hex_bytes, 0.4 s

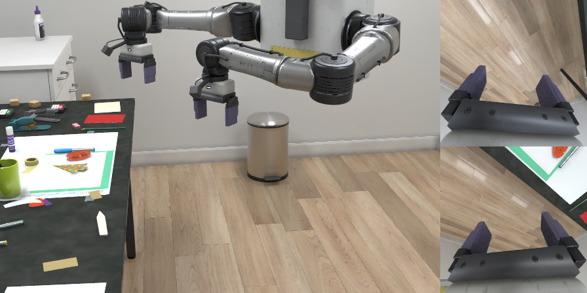R -260 457 1903, 0 100 0, -77 0 64, 94. L -20 502 1615, 0 100 0, -77 0 64, 94. Base. Camera 1485, -1 34 94, 100 2 0

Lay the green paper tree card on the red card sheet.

80080080080080080000080080080080080080000072972B852
